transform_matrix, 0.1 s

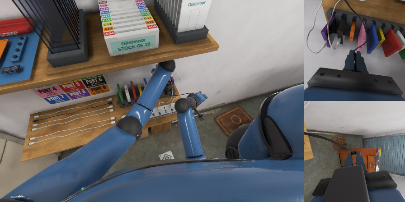R 408 -416 192, 30 -81 -51, 9 -51 86, 15. L 612 -202 222, 50 1 -87, -1 100 0, 9. Base. Camera 95 -19 839, 50 -14 -86, -27 -96 0
right matrix: 0.949 0.085 0.305 0.408 0.304 -0.509 -0.805 -0.416 0.086 0.856 -0.509 0.192; gripper: 0.015
left matrix: -0.869 -0.007 0.495 0.612 -0.004 1.000 0.008 -0.202 -0.495 0.005 -0.869 0.222; gripper: 0.009
base: 0.000 0.000 0.000

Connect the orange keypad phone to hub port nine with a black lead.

right gripper: 0.000
left matrix: -0.868 -0.005 0.497 0.621 -0.004 1.000 0.003 -0.218 -0.497 0.000 -0.868 0.200; gripper: 0.000
